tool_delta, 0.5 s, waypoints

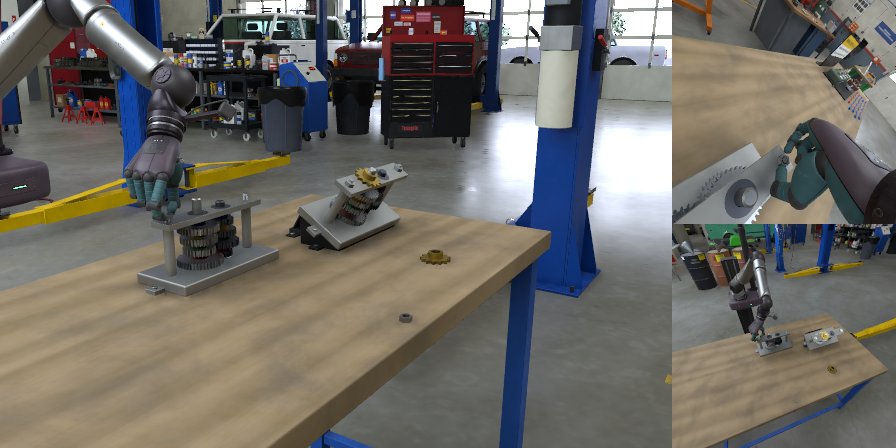R -280 280 1037, 0 100 0, -12 0 -99, 11, tips 18 28 106, 17 65 108, 7 44 64, -10 41 58, -22 41 52. Base. Camera 1256, 0 27 96, 100 0 0

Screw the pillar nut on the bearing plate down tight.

R500501500500500386499t500500500i500501500m500499510r500499506l501499505 B500500500
